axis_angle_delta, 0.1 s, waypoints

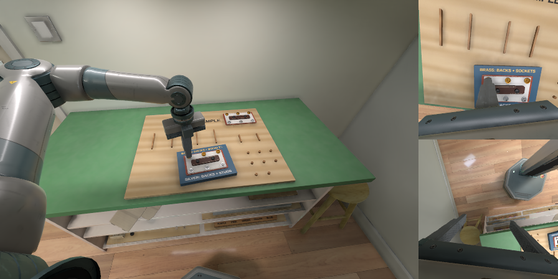R 347 -492 319, 0 0 -100, 0 100 0, 128. L 521 185 59, 0 0 -100, 58 -82 0, 0. Base. Head 12 44. Camera 133 17 541, 70 15 -70, 22 -98 0

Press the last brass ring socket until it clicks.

right position: 0.1 -0.1 -0.1
left position: 0.1 0.1 -1.9; rotation: 0.72 0.67 0.18 0.2
base: 0.0 0.0 0.0
head: -0.2 0.0
